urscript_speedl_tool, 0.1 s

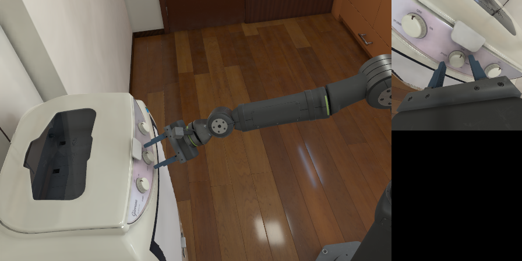R -190 757 619, -89 44 -9, -38 -64 67, 56. Camera 1904, -7 73 68, 100 9 0

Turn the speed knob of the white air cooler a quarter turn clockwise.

speedl(in_tool([0.002, 0.000, 0.022, 0.00, 0.00, 0.00]), a=5)
rq_move(126)
